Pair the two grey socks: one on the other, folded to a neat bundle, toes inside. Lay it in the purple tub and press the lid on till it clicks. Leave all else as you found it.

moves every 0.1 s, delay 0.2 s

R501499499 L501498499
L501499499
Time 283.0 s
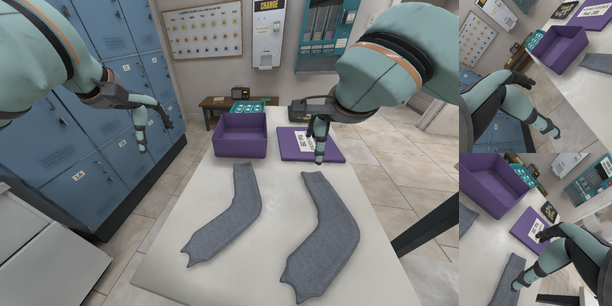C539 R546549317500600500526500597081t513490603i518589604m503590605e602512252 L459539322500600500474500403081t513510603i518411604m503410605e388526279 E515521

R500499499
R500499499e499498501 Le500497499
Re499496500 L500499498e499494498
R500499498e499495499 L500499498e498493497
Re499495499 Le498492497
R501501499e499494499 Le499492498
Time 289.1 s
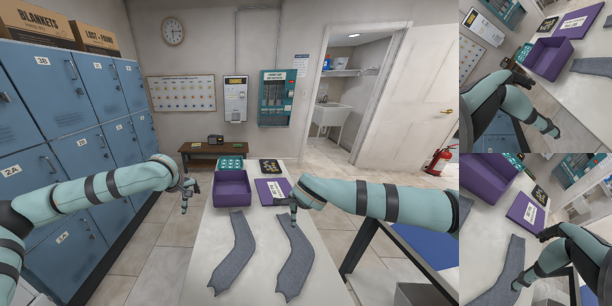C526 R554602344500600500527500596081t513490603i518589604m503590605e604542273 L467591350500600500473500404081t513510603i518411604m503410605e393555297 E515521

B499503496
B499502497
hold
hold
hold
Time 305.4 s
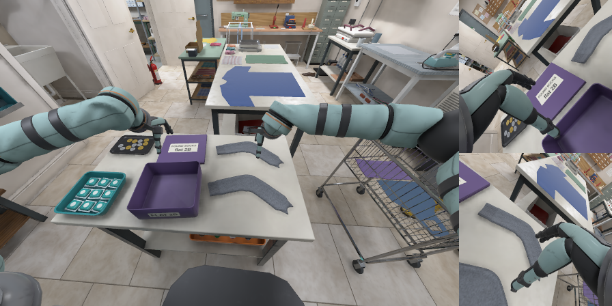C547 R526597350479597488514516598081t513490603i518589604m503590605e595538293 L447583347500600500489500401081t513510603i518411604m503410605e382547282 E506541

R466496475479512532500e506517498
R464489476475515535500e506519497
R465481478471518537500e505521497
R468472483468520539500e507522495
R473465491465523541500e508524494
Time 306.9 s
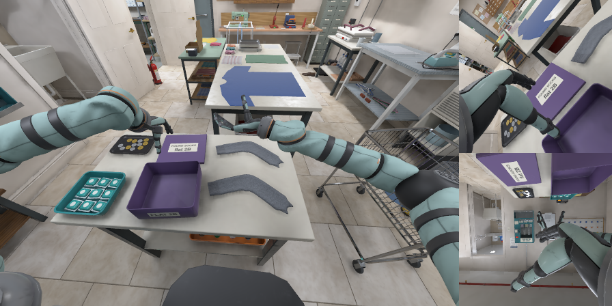C547 R506559362464466587408528473081t513490603i518589604m503590605e601570286 L447583347500600500489500401081t513510603i518411604m503410605e382546282 E506541

R520529510440516540500e492521495
R525535504444517533500e495521492
R535539498451518522500e500519489
R545541492457517512500e505518486
R548540486463514504500e507516485
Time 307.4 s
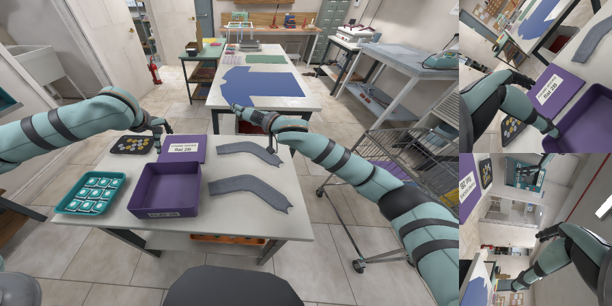C547 R520578370488558580417449525081t513490603i518589604m503590605e599580282 L447583347500600500489500401081t513510603i518411604m503410605e382547282 E506541

R544535480469510500500e507514486
R539529475473506499500e507512486
R533524473476503499500e506510487
R528518474480500499500e505508489
R523514477484499499500e504506491
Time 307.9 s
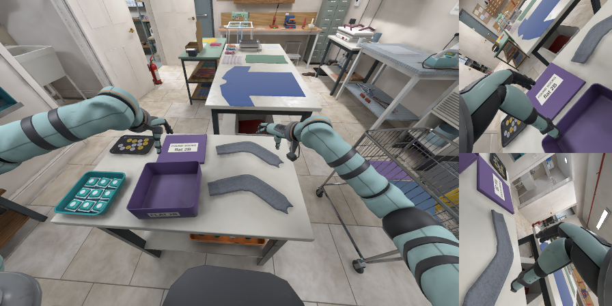C547 R543599358495595532430474566081t513490603i518589604m503590605e603588273 L447583347500600500489500401081t513510603i518411604m503410605e382546282 E506541

R519510480487499499500e503505493
R515506484490499499500e502503495
R510504488494499500500e502502497
R505501493497499500500e501501499
R502500497e499500501
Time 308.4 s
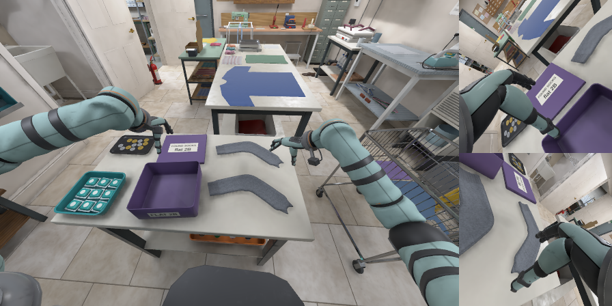C547 R554606347495600507429491570081t513490603i518589604m503590605e605591268 L447583347500600500489500401081t513510603i518411604m503410605e382547282 E506541

hold
hold
hold
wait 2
R500497498
hold
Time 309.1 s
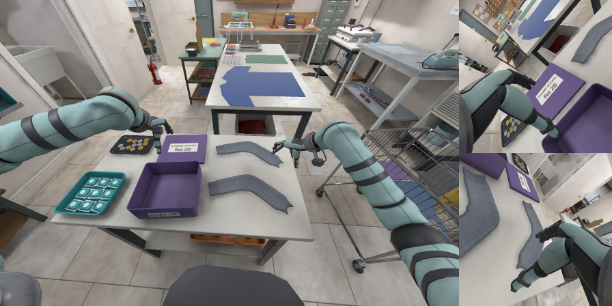C547 R555607346495600505428493569081t513490603i518589604m503590605e605591268 L447583347500600500489500401081t513510603i518411604m503410605e382547282 E506541

hold
R501498499
hold
hold
R500499503t500505501i500495501m500494500 L509499506501506500500t500495501i500505501m500506500
R500500507t500511501i500489501m500489500 L518500513501513500500t500489501i500511501m500511500
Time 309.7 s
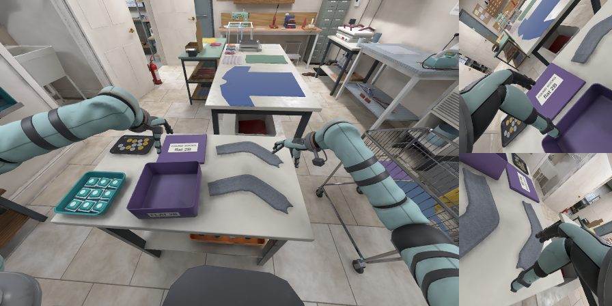C547 R555606346495600505428493570081t513490603i518589604m503590605e605591268 L447583347500600500489500401081t513510603i518411604m503410605e382547282 E506541

R501502511i500488501m500488500 L525502520501518500500i500512501m500512500
R502503513t500513500i500488500m500488500 L530505524501521499500t500487500i500512500m500512500
R502506512t500512500i500489500m500488500 L533509525502523499500t500488500i500511500m500512500
R501507511t500502500i500500499m500499500 L533513525502523499500t500498500i500500499m500501500
R501508510t500512500i500493500m500496500 L532517525502523499500t500488500i500507500m500504500
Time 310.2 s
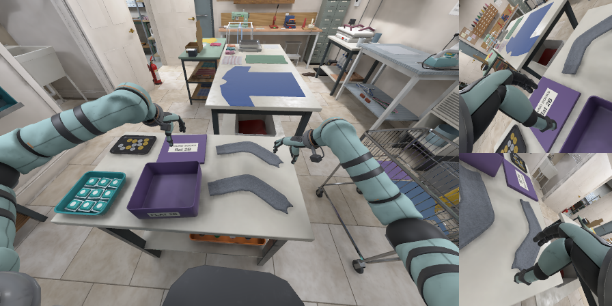C547 R555608351495600505428493569059t513503604i518574606m503576605e602590272 L459585357501600501460501408059t513497605i518426606m503425605e392555292 E506541

R501510508t500502500i500498500 L532522524502523499500t500498500i500502500
R501512507t500504500i500494500m500495500 L530527523502521498500t500496500i500506500m500505500
R501512507i500499500m500498500 L528531522502519498500t500499500i500502500m500501500
R501512506t501515498i500491499m500496499 L525534519502518499500t501484498i500510499m500505499
R501512505t500501500i500499500m500498500 L523537517502516499500t500499500i500501500m500502500
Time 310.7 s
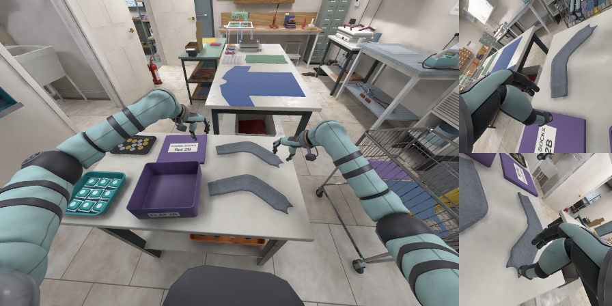C547 R556614357495600505428493569045t513511605i518568605m504569605e598591274 L476598371504600502426504433045t513489605i518432605m504431605e410567302 E506541

R501513504t500508499i500494499m500496499 L520539515502514499500t500493499i500505500m500505500
R500513503t499494500i500503500m500499500 L518539513501513499500t499507500i500496500m500500501
R500510502 L513532509501510499500i500497500
R500506501 L508522505501505500500m500499500
L503510501501502500500
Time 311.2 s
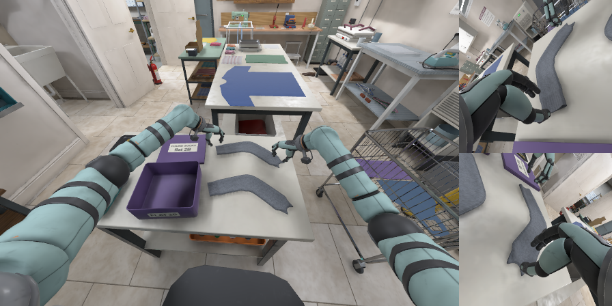C547 R556622360495600505428493569036t513516604i518564605m504566605e596593274 L488619380506600502410507457036t513484604i518436605m504434606e431575307 E506541

hold
hold
hold
R500499499 L500499499
hold
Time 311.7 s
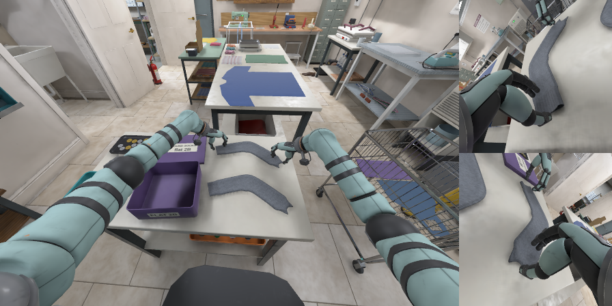C547 R556623360495600505428493569041t512512604i518566605m504566605e595593274 L489623381507600503409507460042t512488604i518434605m504434605e434576307 E506541

R500502500t500506500i500495500m500496500 L500501499t500495500i500505500m500505500
R499507501499499499500 L500506500
R498509501m500496500 L500510500500500501500t500495500i500505500m500505500
R499509500500499500500t500504500i500496500m500496500 L499509499t500496500i500505500m500505500
R499506499t500503500i500496500m500496500 L500506498t500496500i500505500m500505500
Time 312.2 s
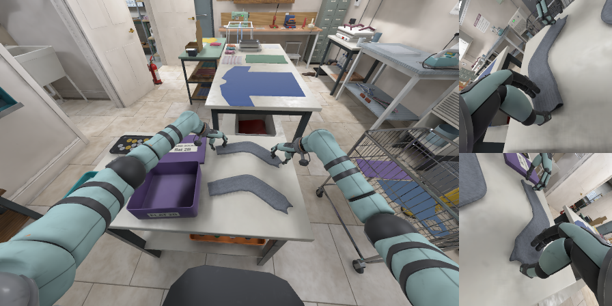C547 R556627361495600504428494569032t512517604i518562605m504563605e594594275 L489627382506600503409507459033t512484604i518438605m504438605e436576307 E506541

R499502499t500503500i500496500m500496500 L501503498i500505500m500505500
R498502501t501503500i500496500m500496500 L502503499t501496500i500505500m500505500
R498502502t501504500i500496500m500496500 L502503500i500505500m500505500
R498503502i500496500m500496500 L502504501t502495500i500505500m500505500
R497503502i500496500m500496500 L503504501i500505500m500505500
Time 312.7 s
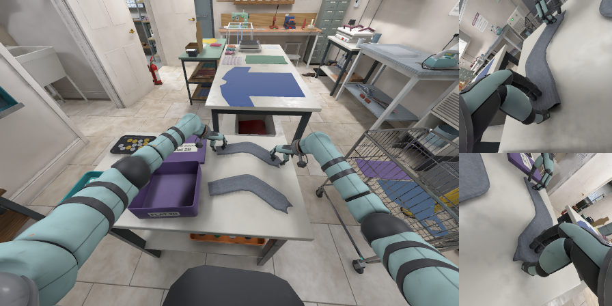C547 R556628362495600504427494568026t512519604i518557605m504557605e593594276 L490628383505600503409506459026t511483604i518444605m504444605e438576308 E506541

R497503502t501505500i500496500m500496500 L503504501t501493500i500505500m500505500
R498503503t501505500i500496500m500496500 L503504501i500505500m500506500
R498503502t501506500i500496500m500496500 L503504500t501492500i500505500m500506500
R497503502t500506500i500496500m500496500 L503504500t501492500i500506500m500506500
Rt500507500i500496500m500496500 L503504501t501491500i500506500m500506500
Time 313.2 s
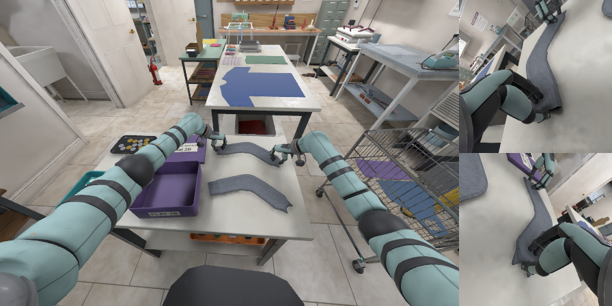C547 R555628363496600504427494568019t512520605i518551605m504552605e592593278 L491628384505600503409506459018t512482605i518451606m504452606e441575309 E506541

R498503502i500496500m500496500 Lt501491499i500506499m500506499
Rt501508499i500495500m500495500 L502504500t501490499i500506498m500506499
Rt500508499i500495500m500495500 Lt501490499i500505498
R499500500t500508499i500495500m500495500 L501501500
R499494500i500495499m500495500 L500495499t501491499
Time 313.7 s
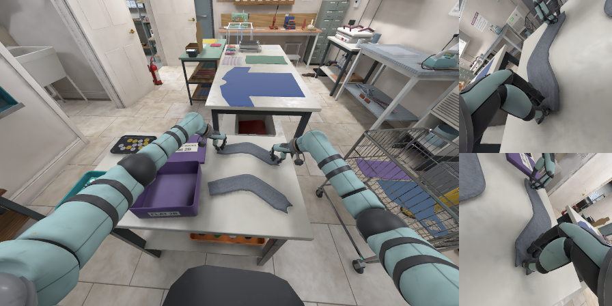C547 R554628364496600504427494568009t512524605i518545605m504546605e591593278 L492628384505600503409506459004t512477605i518460605m504460605e442575309 E506541

R500491500t500505500i500495499m500495500 L500493499t500491499
Rt500505500m500495500 Lt500494499i500499501
Rt500506500 L499495496t501490497i499502499m500503498
Rt501504499i500498499m500498499 Lt501486496i499506498m500505498
Rt501509497i499495498m500496498 Lt501485495i499508497
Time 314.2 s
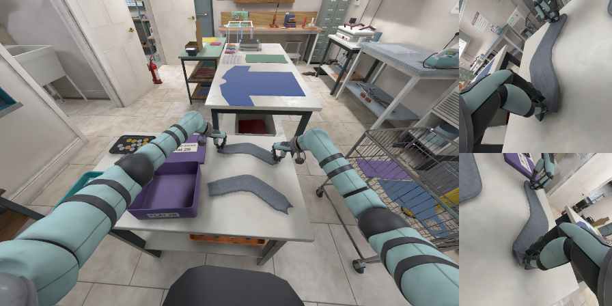C547 R554626363495600504427494568000t512529605i518541605m503541606e592593276 L492626383506600503409506459000t513472606i518458605m503460606e439575307 E506541

Rt502514496i499492497m500494497 Lm501505498
Rt502517495i499491496
R499499499 L500497498t501485495i498508496
hold
R499498499i496493497
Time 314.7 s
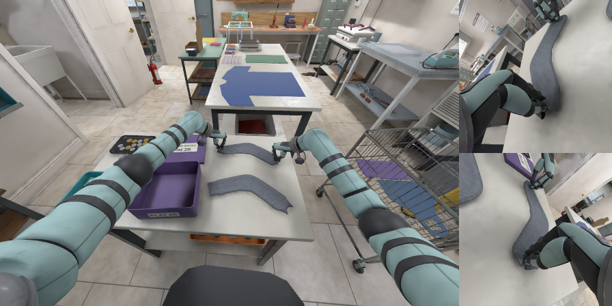C547 R554626363495600504427494568000t512530606i520539605m502539606e592593277 L492626383506600503409506459000t513471605i519459605m504461606e439575308 E506541

hold
Li500509497
R500497498 L500496497
R500488495 L500487495
R500479491 L499478491
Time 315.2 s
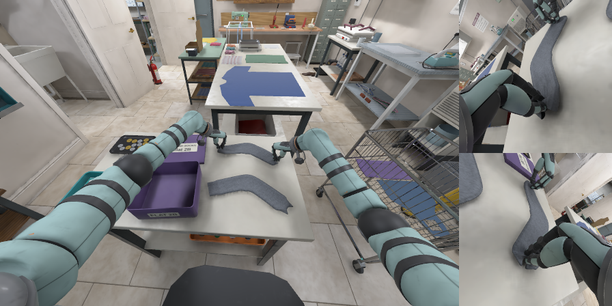C547 R553626363495600504427494568000t512531605i520539604m502539606e592593277 L492625383506600503409506459000t513471605i518459605m504461606e439575308 E506541

R501471485e510498496 L499469484
R502467478 L500465476
R502467472 L500468470
R503471468500499500500 L501472467500499499500
R504477465 L502477463
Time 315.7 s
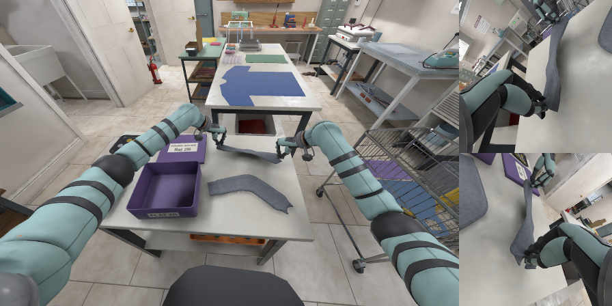C547 R554611354496600505427493569000t512531605i520539604m502539606e600591273 L492610373505600503409506459000t513471605i518459605m504461606e424574306 E506541

R503482462 L501483460499499500500
R500491460499499500500e516503478 L498493458
R497501459e512508476 L496501458499499500500
R494509461e509512474 L493509460
R492516463 L492516462
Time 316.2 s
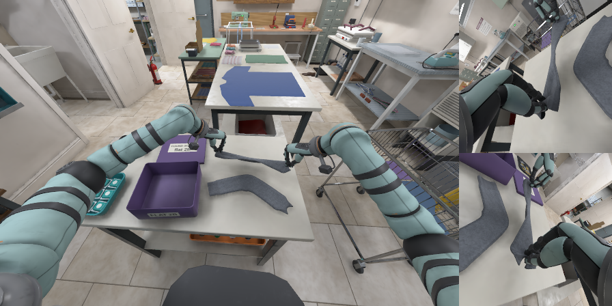C547 R555605333496600505427494568000t512531605i520539604m502539606e610592261 L491604352506600504410507457000t513471605i518459605m504461606e409574300 E506541

R492522466500499500500 L492522465
R492526469 L492527468499499500500
R493530473499499500500 L493531472
R494532478e491520473 L495532477
R496525486 L496525485
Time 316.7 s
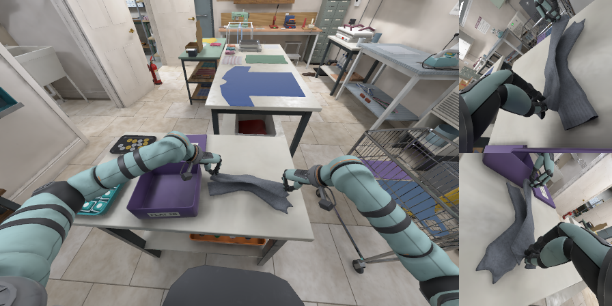C547 R551618316496600505426494567000t512531605i520539604m502539606e611601245 L487618334506600503411507456000t513471605i518459605m504461606e399582289 E506541

R498516493 L498516493
R500507497 L500507497
R500501499 L500502499
hold
R500499499
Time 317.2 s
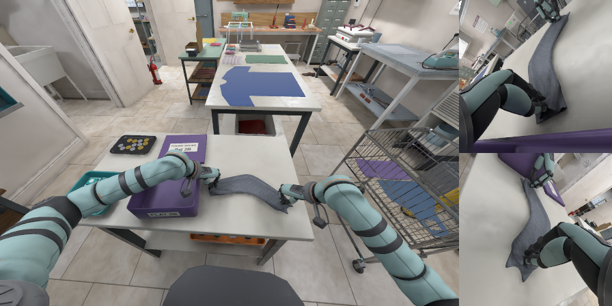C547 R549626312496600504426494567000t512531605i520539604m502539606e609606239 L486626330506600503410506456000t513471605i518459605m504461606e398586285 E506541

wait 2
R501498498 L500497499
R501497497t502507497i498500500m501503499 L499496498t500494498i499498500m499495500
R501496497t501492499i499515502m500517500 L499497497500502500500t499512500i500477503m499481502
R502496497t501481499i499526501m500523500 L500497498500503500500t499524499i500469501m500467500
R502496497t501478500i499527500m501524500 L500496498500503501500t500527499i500468499m500472499
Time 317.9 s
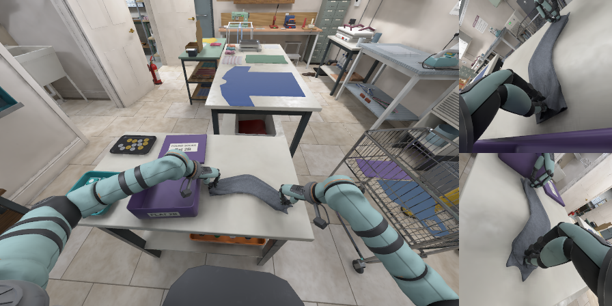C547 R550626312496600504426494567000t511531605i519540605m502541606e609605238 L486626330506600503410506456000t513471605i518458605m504459606e398586285 E506541

R501496497t500485500i499519499m501515499 L499496498500504501500t500519499i499481497m501484498
R501497497501500501500i499508499m501508499 L499496498500506501500i500490498m500490499
R502497497 L500496498499506501500t500503500
R502496497 L500497498499507502500
R501496497 L499497498500508502500
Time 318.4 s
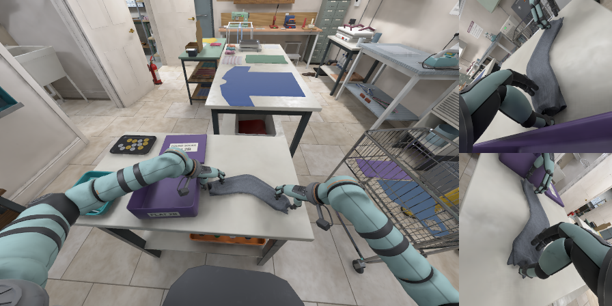C547 R551625310495600505426493567043t512511605i518568605m503567605e610605237 L486624329504600502407505464058t513497604i518425606m504427606e398584286 E506541

R501497497 L499496498500509502500
R501497497 L500496498499509502500
L500497499499506501500
hold
hold
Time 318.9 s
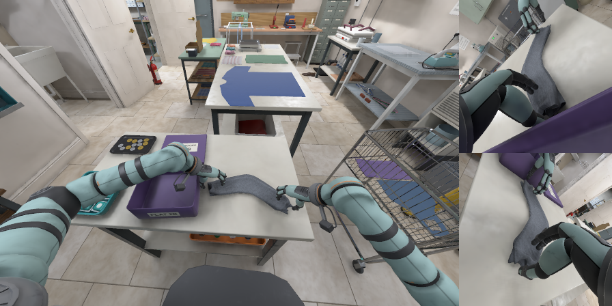C547 R551624309495600505426493567044t512511605i518567605m503568605e611604236 L486623328501600500402501479060t513497605i518424606m503425606e399581289 E506541

R500504498t500504500i500497500m500497500 L500505498500500501500t500497500i500501500m500503500
R501510498t500506500i500495500m500495500 L500511498t500495500i500504500m500505500
R500510499m500495500 L499511499
R500508499500500500500t500505500i500495500m500495500 L499508499t500495500m500505500
R499504500t500504500i500495500m500495500 L501504499t500496500i500504500m500505500
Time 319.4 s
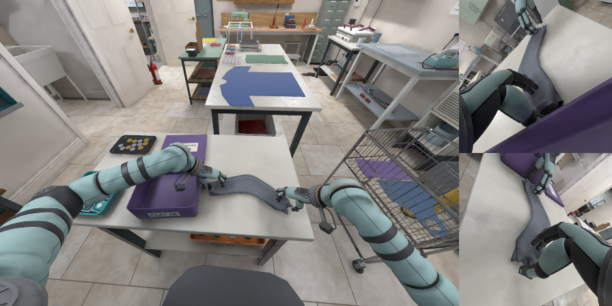C547 R552627309495600505426493567038t512514605i518564605m503565605e610605234 L485627328500600500402500480055t513495605i518426606m503428606e400583289 E506541

R498502501t500504500m500495500 L501503500t500496500m500505500
R497502502t501505500i500495500m500495500 L501504500500500501500t500496500i500504500m500505500
R497503502i500495500m500495500 L501504500t500496500i500505500m500505500
R497503502t501507500i500495500m500495500 Lt500496500i500505500m500505500
R498503502i500495500m500495500 L500504500t500496500i500505500m500505500
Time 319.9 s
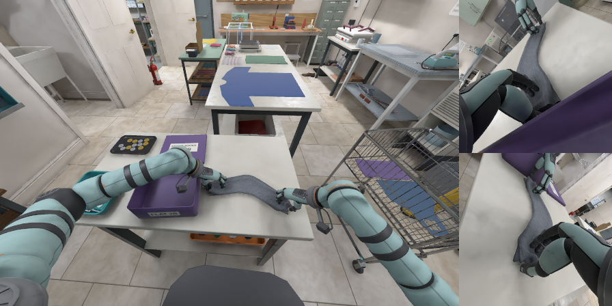C547 R551628310495600505426493567030t512516605i518558605m503558605e609606236 L486628329501600501402501480045t513489605i518431605m503432605e401584289 E506541

R498503502t501507499i500495500m500495500e494505499 L500504500t500496500i500505500
R497503502t500508499i500495500m500495500 L500503500t500496500i500505500m500504501
R497503502t500508499i500495500m500495500 L500503500t500496500i500505500m500504501
R498503502i500495500m500495500 L500504500t500496500i500505500m500504500
R498502501t500505500i500495500m500496500 L500504500t500496500i500505500m500505500
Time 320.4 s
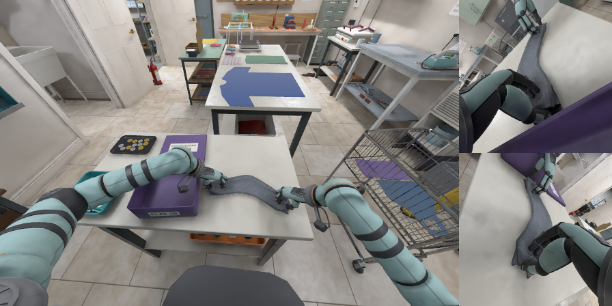C547 R550628311495600505426493567015t512522605i518550605m503551605e608607237 L488628329501600501402501480034t513483605i518435605m503437605e401584290 E506541

R498502501t500504500i500495500m500496500 Lt500496500i500505500m500505500
Rt500504500i500495500m500496500 L500504500t500496500i500505500
Rt500505500i500495500m500496501 Lt500495500i500505500m500504500
Rt500505500i500495499m500496500 L499504500t499495500i500506500m500504501
Rt500506500i500494498m500495500 L500504500t499496500m500504501
